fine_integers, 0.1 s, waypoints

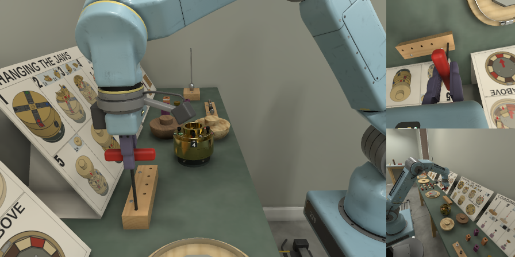R 585 99 135, 0 0 -100, 1 100 0, 15. Camera 493 474 350, -2 -92 -40, -100 3 -1
58537,9950,13497,-120,-31411,-51,1458

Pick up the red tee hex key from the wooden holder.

57758,8737,17397,-119,-31394,-47,3
